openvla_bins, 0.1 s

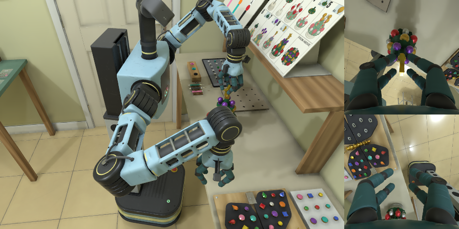R 124 190 691, 0 76 65, -99 -11 13, 32, tips 19 -24 131, 19 24 131, -19 23 131, -19 -24 131. L 244 -114 979, 0 76 66, 55 55 -63, 22, tips 19 19 131, 19 -19 131, -19 -19 131, -19 19 131. Base. Camera 1601, 0 -76 -65

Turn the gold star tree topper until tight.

128 128 128 128 128 128 72 128 128 128 128 128 128 128 128 128 128 128 128 128 128 128 128 128 128 30 128 126 128 128 130 128 128 130 128 128 126 128 128 128 128
